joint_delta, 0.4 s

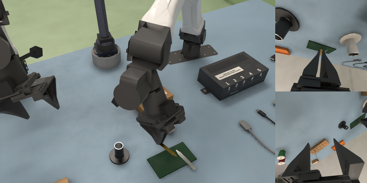R joints 7 -20 123 53 81 23, 294 -225 121, 38 21 -90, 18 94 30, 75. L joints 44 31 85 51 119 65, 408 29 39, 48 21 -85, -40 91 0, 8. Camera 782 -158 594, -69 24 -69, 33 95 1

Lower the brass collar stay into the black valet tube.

L476502405604382540495
